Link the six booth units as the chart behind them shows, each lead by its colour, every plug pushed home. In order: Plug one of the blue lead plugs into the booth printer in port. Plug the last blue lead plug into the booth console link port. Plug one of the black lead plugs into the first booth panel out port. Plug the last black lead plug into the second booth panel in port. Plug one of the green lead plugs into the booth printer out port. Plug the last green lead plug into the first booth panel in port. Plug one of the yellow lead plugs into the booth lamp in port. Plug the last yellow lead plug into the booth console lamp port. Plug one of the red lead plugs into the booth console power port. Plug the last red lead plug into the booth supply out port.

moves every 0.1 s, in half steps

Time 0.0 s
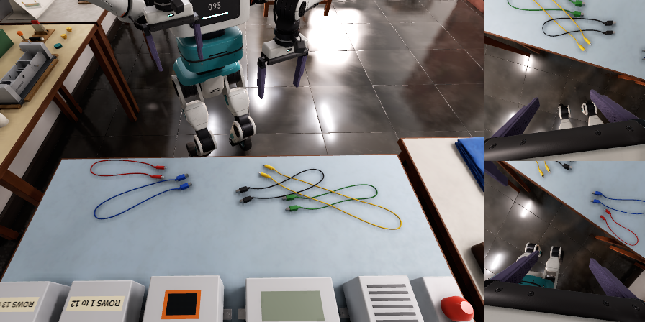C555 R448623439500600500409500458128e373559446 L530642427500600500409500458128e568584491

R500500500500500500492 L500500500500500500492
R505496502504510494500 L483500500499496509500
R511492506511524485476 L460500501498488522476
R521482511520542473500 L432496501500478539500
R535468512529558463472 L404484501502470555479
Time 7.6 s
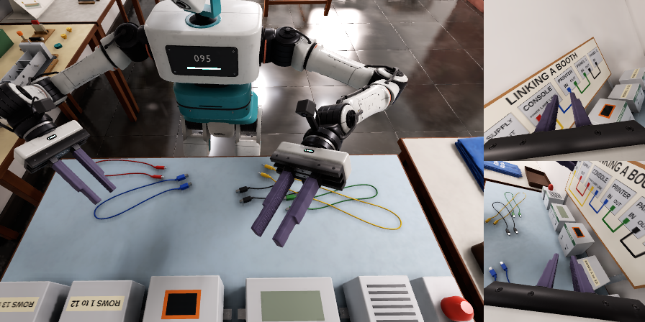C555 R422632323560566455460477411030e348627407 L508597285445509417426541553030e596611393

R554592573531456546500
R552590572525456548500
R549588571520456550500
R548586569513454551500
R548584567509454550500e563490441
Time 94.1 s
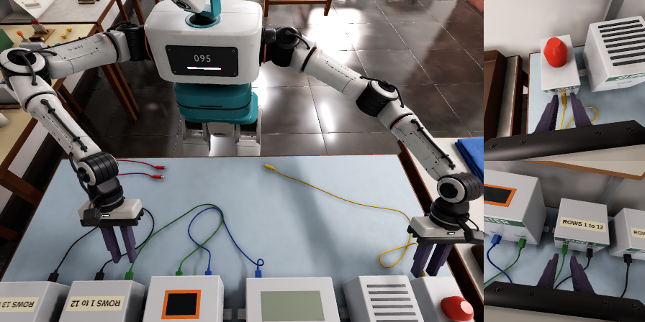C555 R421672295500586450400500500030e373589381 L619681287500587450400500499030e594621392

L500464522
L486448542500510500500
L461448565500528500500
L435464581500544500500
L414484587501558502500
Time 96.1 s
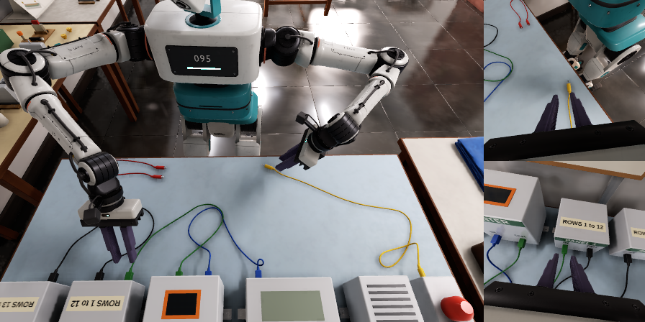C555 R421672295500586450400500500030e373589381 L529677375455587520541500591030e608613419

L446536553
L466524533
L486510514
hold
hold
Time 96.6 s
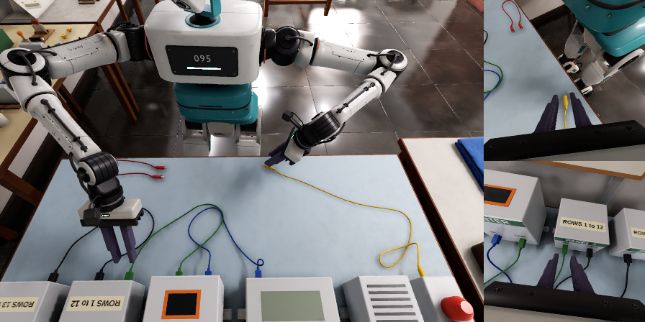C555 R421672295500586450400500500030e373589381 L522681381454587521541500591030e608615419

hold
L498520501500502500494
L498540501
L497544499
L500538500
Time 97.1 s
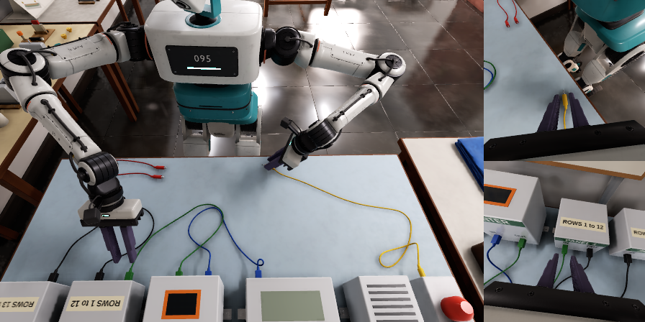C555 R421672295500586450400500500030e373589381 L522689381454586521542500591024e607617417

L500526500
L500514500
hold
hold
L500500500500500500476
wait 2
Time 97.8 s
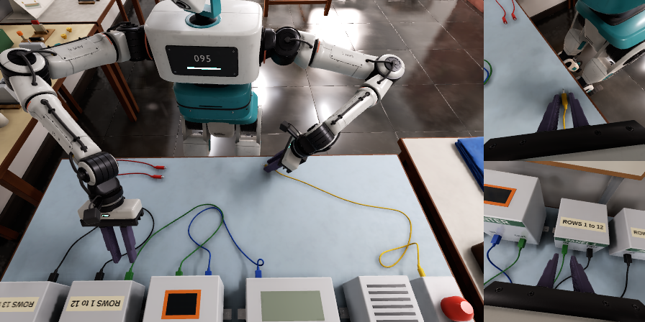C555 R421672295500586450400500500030e373589381 L522692381454586521542500591024e607618417

hold
hold
hold
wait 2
R502500523504486500500 L500472500
R505500545511470502500 L502444493500496500500
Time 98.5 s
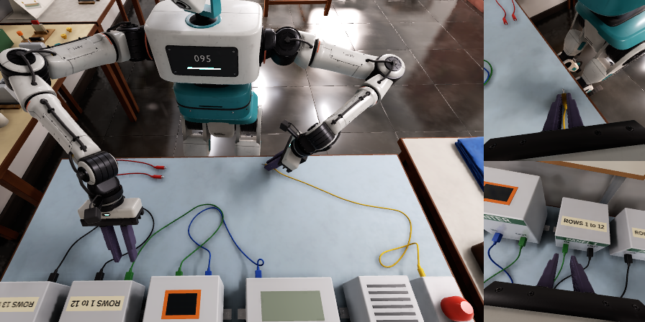C555 R421672297502587451400500495030e371589382 L522689381454586521542500591012e607617417

R505500569516456502500 L502436467500476500500
R506504588519444505500e455498535 L502444439502454499500
R505504597520438507500e463498532 L503466419502440499500
R506504598521438509500e470502527 L504488411500432500500
R506504598520438512500e481500518 L504498406498430501500
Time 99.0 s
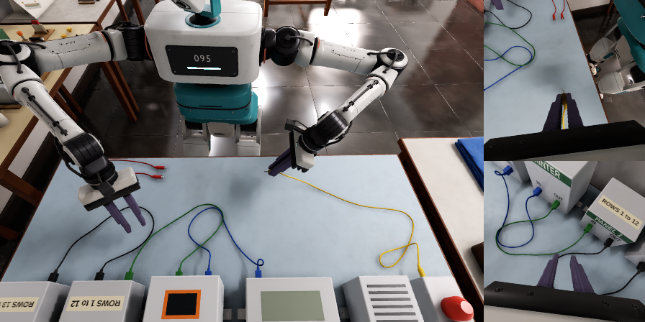C555 R423673320517594472416499446030e360589391 L523677364450587500498499600012e608614419

R506504598518436514500 L506498405498430501500
R504504599517436517500 L507498407498428501500
R504504599516438519500 L507498407497428499500
R504502599512438521500e503482503 L507498407499430498500
R504506599510438520500 L507498407500428500500
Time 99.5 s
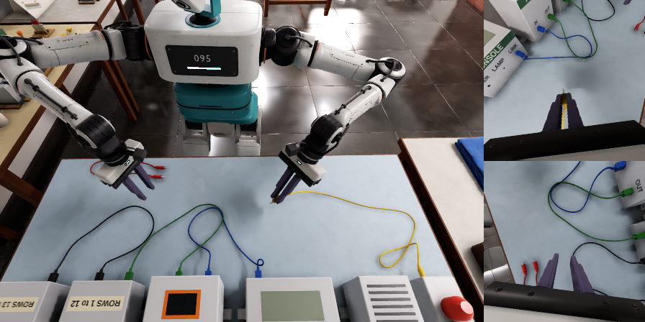C555 R424673348510599495462499408030e358587394 L525677338462587469436499577012e605618411

R504520599507446519500 L507498409500428500500e469524437
R503532595504458516500 L507498409497428499500
R504540576504478509500 L507498407497428499500
R503538551 L507502409499432498500
R501524525502500499500 L507510409499444498500
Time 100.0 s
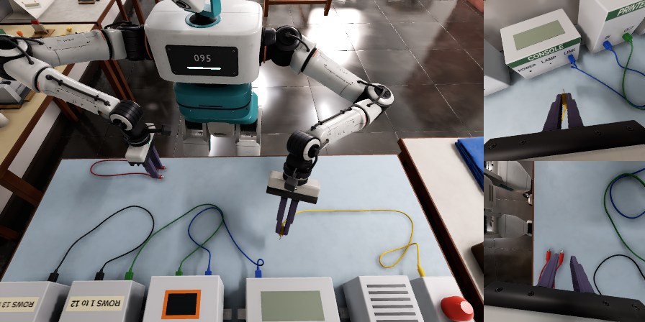C555 R425681370500600500492500400030e359588393 L527677312490587451402499519012e592626391

L505516414499458498500
L502524428500478500500
L501526442
L502516467
hold
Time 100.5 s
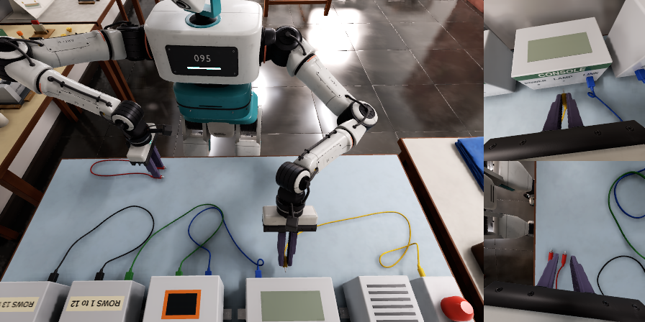C555 R425683371500600500492500400030e358588393 L527682295500587450400499500012e581630381

hold
L501502502
hold
hold
L501502502
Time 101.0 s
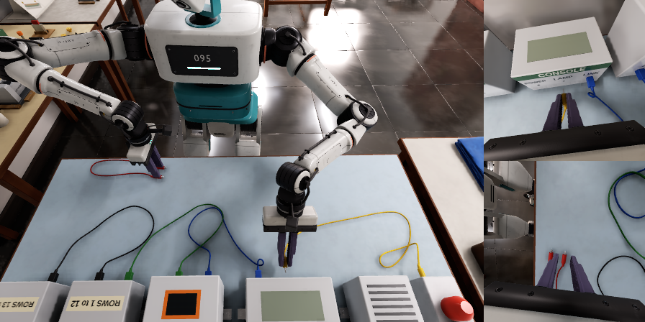C555 R425682371500600500492500400030e358588393 L527682295500587450400500500012e581631381

hold
hold
hold
L496500491
L491498482499498498500e486494486
L493498481
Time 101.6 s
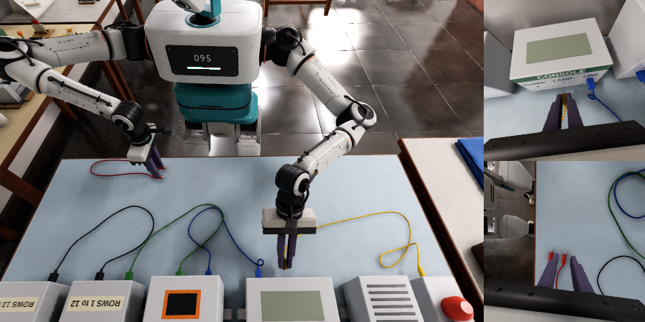C555 R425682371500600500492500400030e358588393 L527682293500587450400500500012e579630379

L496500484
L499500486
L499498486
L500498483
L501500480
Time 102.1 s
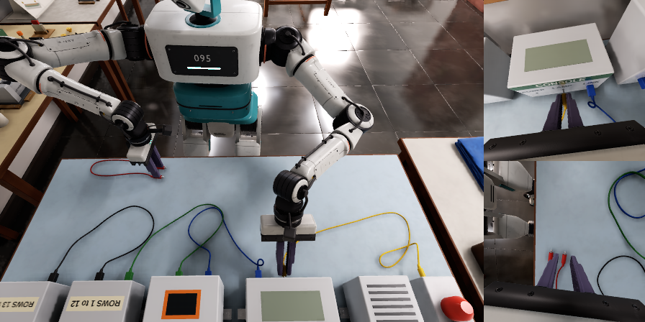C555 R425682371500600500492500400030e358588393 L526682289501587451400501499012e577630377

L499500477
L499500475
L500500478
hold
L499500487
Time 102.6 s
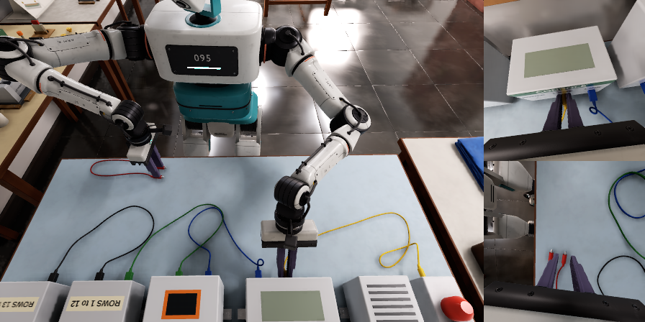C555 R425682371500600500492500400030e358588393 L526682286501587452400501499012e574630375

hold
L498500490
L499500496
L500500504
L498500505
hold
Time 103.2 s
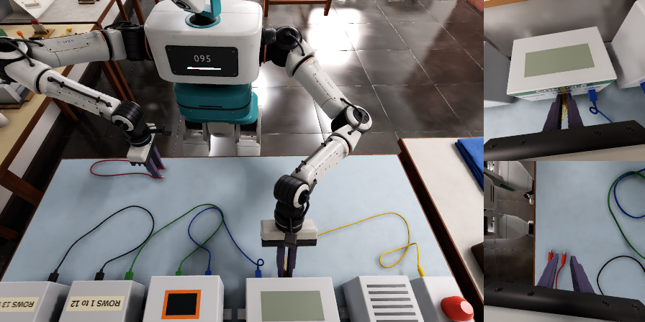C555 R425683371500600501492501400030e358588393 L526682286501586450400501499012e575630376

hold
L498500505501502502518
hold
hold
L498500505502500499500
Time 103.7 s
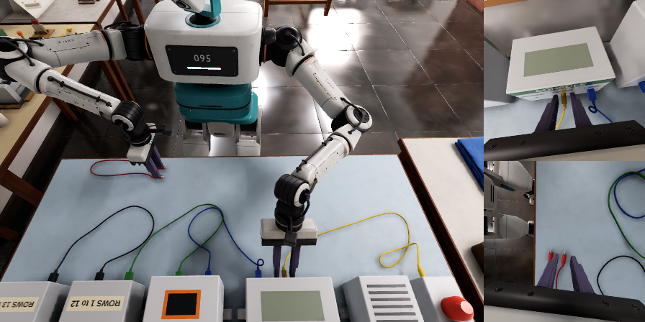C555 R425682371500600500492500400030e358588393 L526682287500587450400500500030e576630376

hold
hold
R502510499500500500494 L500488506
R504530499 L501468519
R502542499e509516486 L498450539500500506500
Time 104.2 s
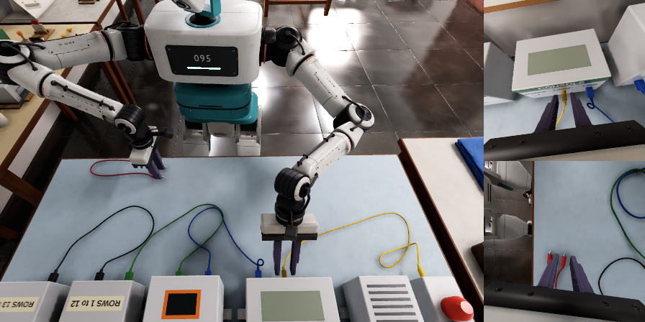C555 R426687371500600501492501400024e359590392 L526677290500587450400499500030e577629377

R502542499e510512487 L493438565501502519500
R502532499 L487442587500504534500e573484562
R501518502 L480460602500506549500e590488594
R500508500498500501476 L476470610504506559500e592486614
L475474613504508561500e584474626
